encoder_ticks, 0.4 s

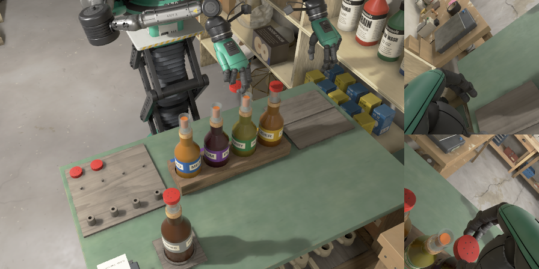R joints 97 20 -81 83 64 -80 55, 572 10 318, -1 -1 -100, 99 14 -1, 34, tips 15 21 124, 25 70 126, 7 71 125, -10 42 56, -22 42 51. L joints 98 76 -92 107 -110 63 -140, 521 342 257, 0 -1 -100, -100 -7 0, 53, tips 15 -13 124, 24 -80 126, 7 -81 125, -10 -40 66, -22 -40 59. Torso joints 349. Base. Camera 1367 -437 1043, -65 27 -71, 41 91 -3
3152,2274,1123,2991,2771,1134,2679,34,15,21,124,25,70,126,7,71,125,-10,42,56,-22,42,51,3165,2909,1001,3267,797,2770,459,53,15,-13,124,24,-80,126,7,-81,125,-10,-40,66,-22,-40,59,349,0,0,2048

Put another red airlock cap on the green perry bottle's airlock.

3154,2227,1126,2916,2773,1162,2625,19,16,35,121,23,61,124,6,64,123,-11,42,56,-21,41,52,3166,2911,1007,3269,799,2775,457,53,15,-13,124,24,-81,126,7,-81,125,-10,-40,66,-22,-40,59,346,0,0,2048
